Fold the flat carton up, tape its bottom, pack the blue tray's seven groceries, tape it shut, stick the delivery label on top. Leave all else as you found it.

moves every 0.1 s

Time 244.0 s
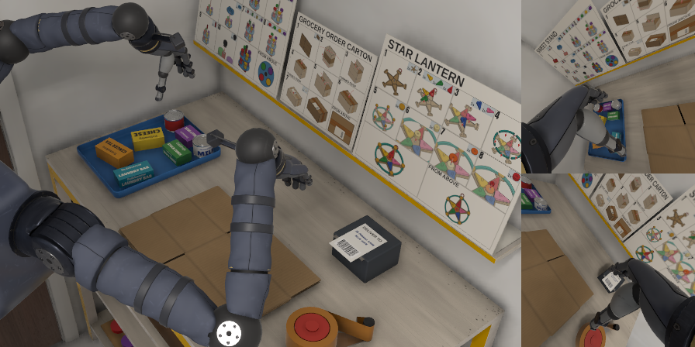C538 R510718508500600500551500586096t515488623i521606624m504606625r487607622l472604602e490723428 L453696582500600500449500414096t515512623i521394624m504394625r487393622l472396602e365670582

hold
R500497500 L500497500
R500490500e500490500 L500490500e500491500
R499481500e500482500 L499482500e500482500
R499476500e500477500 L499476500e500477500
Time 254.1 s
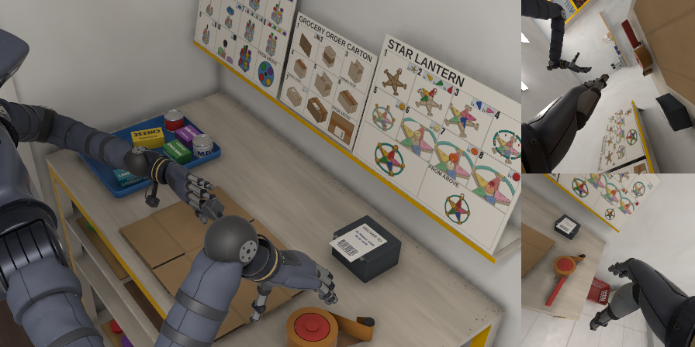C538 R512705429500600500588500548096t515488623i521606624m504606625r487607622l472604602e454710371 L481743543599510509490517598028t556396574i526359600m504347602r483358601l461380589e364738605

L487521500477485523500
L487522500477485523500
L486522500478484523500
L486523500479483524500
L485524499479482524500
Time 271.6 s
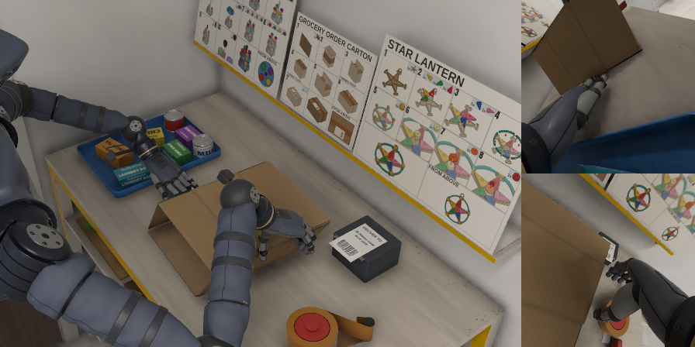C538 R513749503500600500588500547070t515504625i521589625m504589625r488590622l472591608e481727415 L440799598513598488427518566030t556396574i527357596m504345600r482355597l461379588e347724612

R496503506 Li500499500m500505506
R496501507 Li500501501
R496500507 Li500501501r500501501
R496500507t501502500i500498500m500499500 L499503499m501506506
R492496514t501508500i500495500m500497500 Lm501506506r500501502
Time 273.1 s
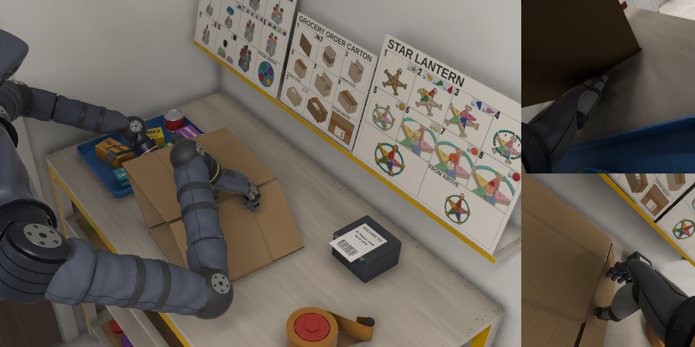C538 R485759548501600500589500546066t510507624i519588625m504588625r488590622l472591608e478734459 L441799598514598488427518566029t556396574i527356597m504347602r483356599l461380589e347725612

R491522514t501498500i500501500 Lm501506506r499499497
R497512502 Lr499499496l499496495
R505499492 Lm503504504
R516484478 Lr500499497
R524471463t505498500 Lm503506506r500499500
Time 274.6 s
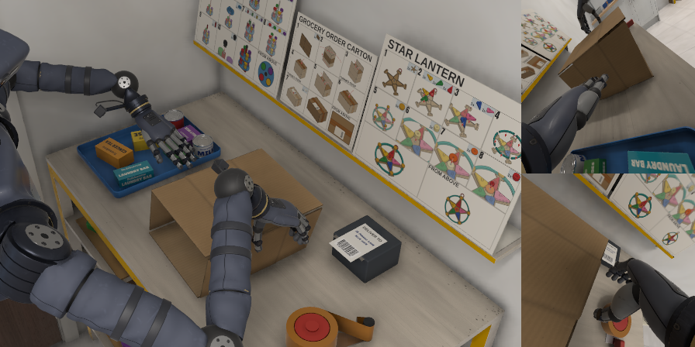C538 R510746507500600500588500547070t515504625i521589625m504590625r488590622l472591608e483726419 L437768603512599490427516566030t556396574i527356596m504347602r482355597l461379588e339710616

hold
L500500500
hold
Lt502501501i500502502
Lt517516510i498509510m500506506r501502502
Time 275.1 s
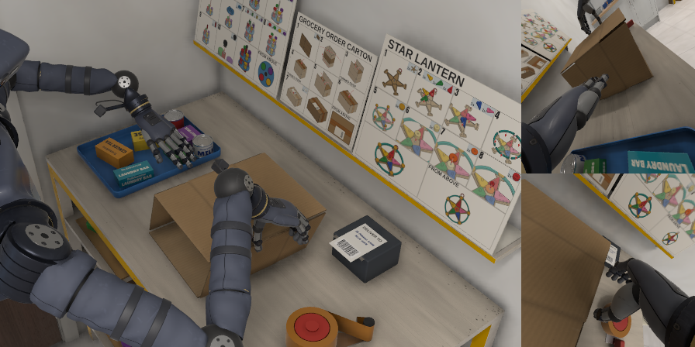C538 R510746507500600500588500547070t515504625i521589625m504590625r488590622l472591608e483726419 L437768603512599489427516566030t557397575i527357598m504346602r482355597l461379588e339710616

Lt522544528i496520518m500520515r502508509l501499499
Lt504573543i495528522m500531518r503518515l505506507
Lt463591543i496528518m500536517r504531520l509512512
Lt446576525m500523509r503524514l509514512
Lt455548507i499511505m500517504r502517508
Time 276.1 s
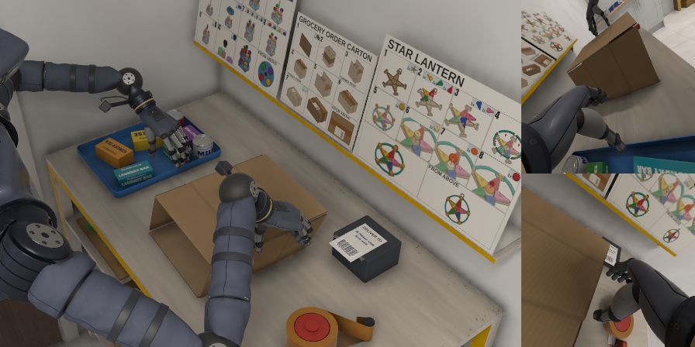C538 R511745505495600508588501548074t515502625i521591625m504591625r487592622l473592608e482726416 L442765604512598482424521561087t515505624i521404625m504403625r488402622l472401605e342710616

R514496477520499512500 L543471504479489501500t500491502i500503501m500501500r500505500
R515496474524499514500l500502499 L547471502473486501500t500502500i500502500m500502500r500501500
R514497475525499515500 L542476499469484502500t500498499i500502500m500502500r500502500l500503501
R511499479526499515500 L532485495468484503500t500495501i500509500m500506500
R508502486526499515500 L523493492468484504500t500503499i500501500m500502500l500501500
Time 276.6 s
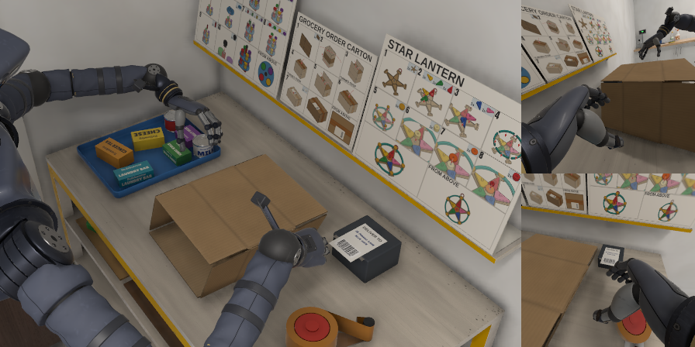C538 R518743494470582549587502550075t515502625i521592625m504591625r488592622l473590609e470727394 L463752601519576438411540521073t515498626i521411626m505408625r488407622l473407607e358719615

R504508493526499515500 L516500490468483504500t500501499i500501500m500501500r500501500l499500500
R501513500526499516500 L511506487468483505500t500484499i500507500m500504500l500499500e492526489
R497518507526499516500 L506510483468484506500t500503499i500498500m499500500e487534484
R493523514526499515500 L500514481468484506500t500499500i500499500m499501500l500501500e481539478
R489526519526499515500 L495519478468484507500t500507499i500494500m500498500e475541472
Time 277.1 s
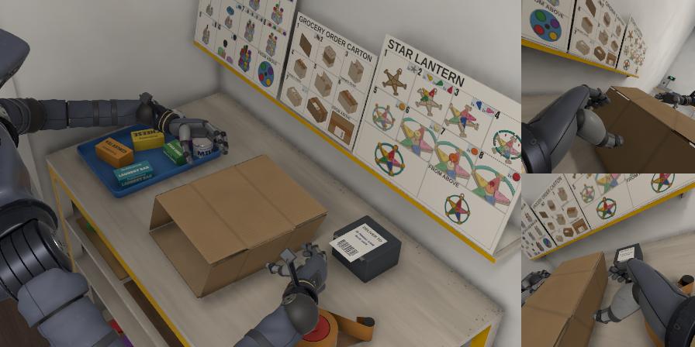C538 R516751498451538579585501553075t515502625i521592625m504591625r487592622l473590609e460741394 L467755592537532413408527471072t515497625i521410626m504410625r488407622l472407608e354734607

R487527523525498515500 L490524475469484507500e471542466
R487526523522498513500 L487525476471485506500l500499500e471540463
R489521520518499511500 L488521480476488505500m500499500e476533464
R493514513512500508500 L491514485484492504500e484522472
R497507506506500504500 L496507492
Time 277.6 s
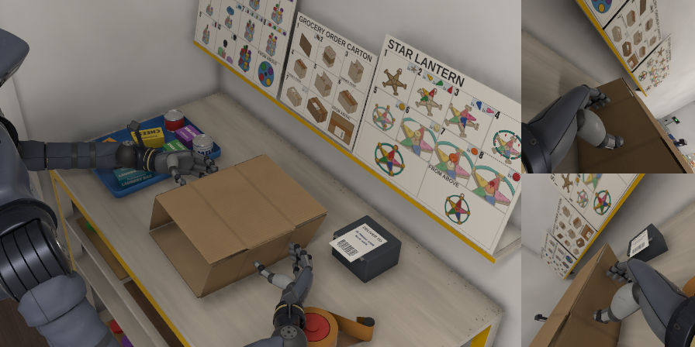C538 R510760508446500584584500554075t515502625i521592625m504591625r487592622l473590609e449759412 L463763582554500416416500446075t515498625i521409626m504408625r488407622l472406607e341753590

hold
L501500501500500500500
hold
R499500500 L501500497
R498501501 L504501492e503507493
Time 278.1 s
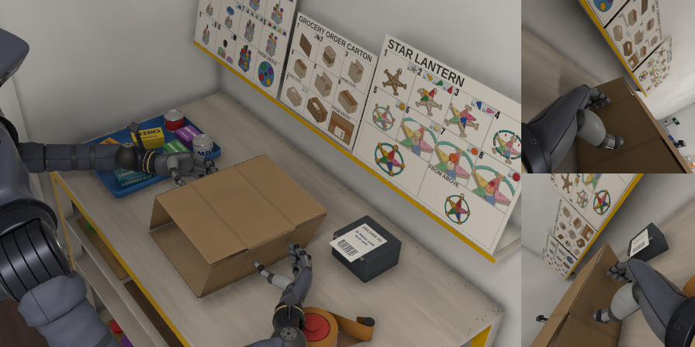C538 R510760508446499584584500554075t515502625i521592625m504591625r487592622l473590609e449760413 L463764581554500416416500446075t515498625i521409626m504408625r488407622l472406607e340753589

R497502503 L507502487e505510489
R496502505 L509502484
R495500507 L508500486
R493498510 L503498493
R492496512 L500496499
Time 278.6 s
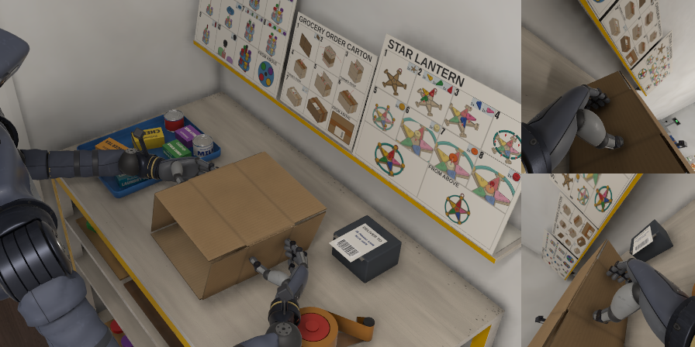C538 R508760511446499584584500554075t515502625i521593625m504591625r487592622l473590609e448761413 L466764576555500417417500445075t515498625i521409626m504408625r488407621l472406607e343756586

R491496512 L499496500
R491496511i499499500 L499497500
R492497510 L499497499
R494495509499498500500 L499494499m500500501
R495489509499498501500 L499488500499501501500
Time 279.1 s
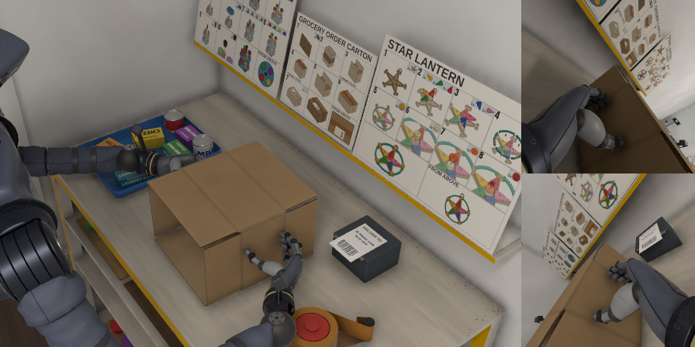C538 R506758516446500584584501554075t514501625i521592625m504592625r487592622l473590609e448761414 L465761577555500416416499445075t515499624i521408626m504409625r488408622l472406607e342755587

R495484509497499504500t501501500 L500483502497500504500
R496481512494499509500 L499480504494500508500
R497478514492498513500m500500501 L499478505491501512500
R497478516490498516500 L499477506489500515500t501498500
R497478518488498518500 L499478507488500518500
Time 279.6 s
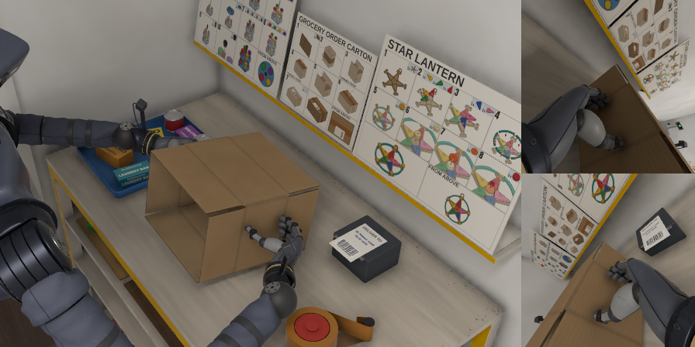C538 R506747521445500584581525553075t515502624i521592625m504593625r487592622l473590609e457753409 L465751582556500417420474446076t515499624i521408626m504409625r488408622l472406607e339739602

R496479519487498520500 L498478509487501519500i500500499m501499501
R496481520487498521500 L498479510486501520500t501498500
R496484520486498522500 L497482510485500522500
R496487521485499523500e528475515 L497486511484500522500m500499501
R495492521485499523500t501500500m500498502 L496490512484500522500e507474509
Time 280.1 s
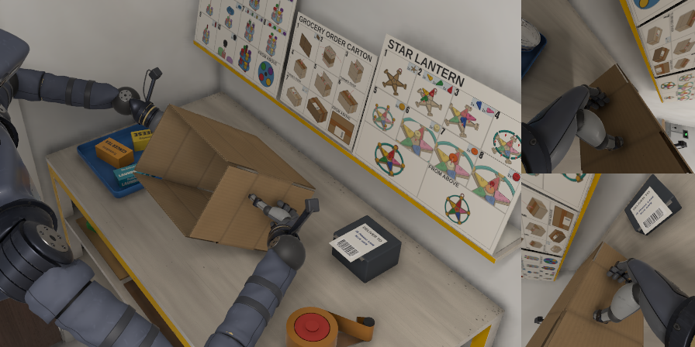C538 R506739530445501583562567541075t515502624i521592625m504593625r487592622l473590609e473738411 L463742590557500418439433458075t515498624i521408625m505407625r488408622l472406607e340714615

R495497520485498523500 L496494511484500523500i500500501e510480507
R495501520485498523500 L497498511484500523500
R495505520485498523500m501497501 L497503510484500522500m499501501
R494508519486498522500 L496507510485500520500
R493511517487499520500t499500500m501496500 L496510509485501519500
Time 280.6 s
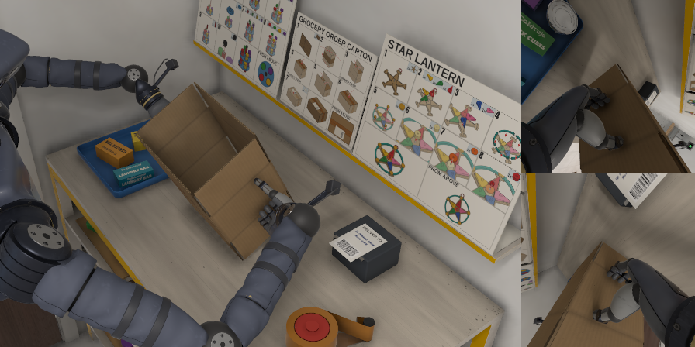C538 R505742539443501582529594518075t516502624i521592625m504594626r487592622l473590609e482731425 L460743597558501419472406479075t515497624i521408626m504407625r488408622l472406607e345708617

R493514516488499519500m500495500 L496512507486501518500t501500501
R493516514489499518500 L497514506487500517500m500502501
R494518513491499516500 L497516505488500515500
R494517511493499513500 L498516503491500511500i500499500m500501500
R494513510496499508500 L499513502494500507500t500493500i500502500m500501500
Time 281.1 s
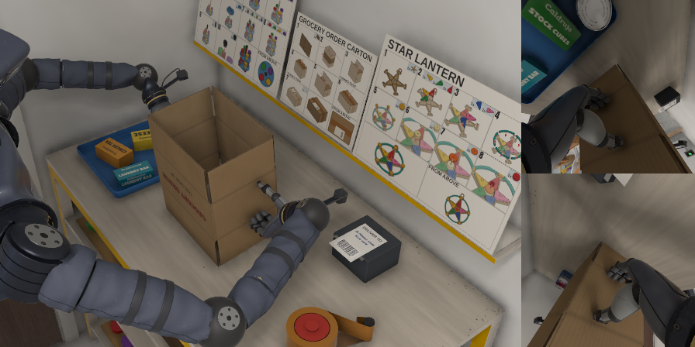C538 R503752544442501581502600500075t515502624i521592625m504591625r487592622l473590609e483730438 L458752602558501419498400498075t516499625i521408626m504409625r488408622l472406607e352710617

R494508508499500504500 L499508500t500485500i500507501m500503500
R495503505500500502500 Lt500475499i500512501m501505500
Lt500480499i500509500
Lt500491500i500505500m500502500
L502500496t500503500i500501500m500499500
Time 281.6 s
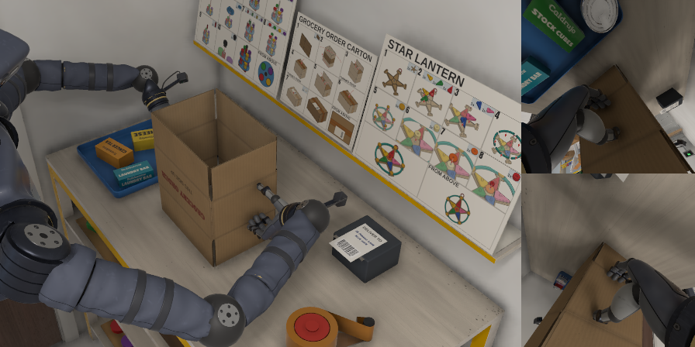C538 R503754544442501581500600499074t515502624i521592625m504590625r487592622l473590609e483730440 L457753603559500419500400500052t516481625i521415626m504413625r488408622l472406607e353711617

R499498501t500493500i500507500m501507501r500507500l499509496 L500500499t499507501i500498500m500497500r500499500
R503497495t500484498i501514499m501517501r500514500l499514493 L495499504t499516501i500490500m500492500r500494501l500496498
R510493484504496496500t500484497m501520500 L490495513502504496500t499525499i500483499m500485500r500489500l500491496
R518484471511488487500t500492498m500511499 L484486525507512488500t500525498i500484499m500484500r500491500l500491495
R521475465517481480500t500499500m499502499r500503500 L481478530512519480500r500491499l500493496
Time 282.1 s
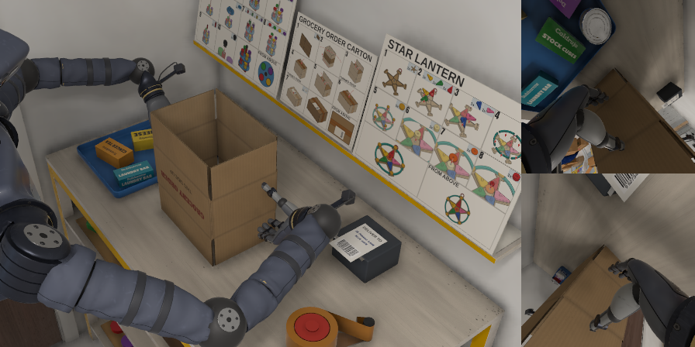C538 R508748536432500574512599511096t515486622i521606624m505609626r487606622l473601604e484729437 L452749610548500412487401494095t515507624i521398625m504397626r488397622l472398603e352711617

R521469464521476475500r500501500l499504498 L481473531515522475500i500494498
R519468466523474473500m499498500e507483493 L482472528516524472500i500497499l500499500e508494501
R515470471524474472500m500499500 L483472524518525471500l500501501
R512473476524474471500 L485474520519524470500l500500501
R508475481524474471500 L487476516519523469500
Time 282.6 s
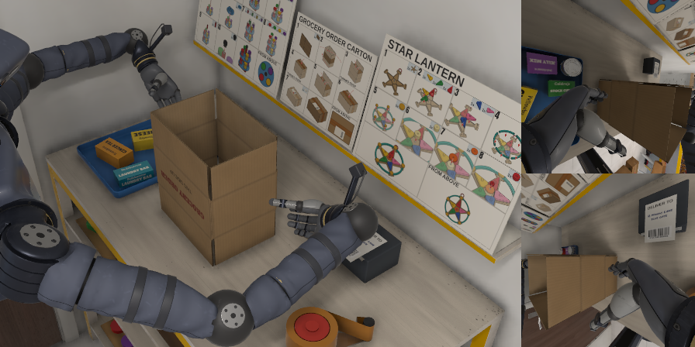C538 R515733518410519538540568561096t515487623i521606624m504607625r487607622l472605602e487721434 L441735623509515402434427482096t515512623i521394624m504394626r487393621l472397603e356708618

R505477485524474471500 L489477511520522469500
R503480489524475471500 L490479508522520469500l500498499
R500482492525476470500 L490481504522519469500
R497485495525476470500 L491483499523518469500e485493501
R495487498524475470500 L493484495525516470500
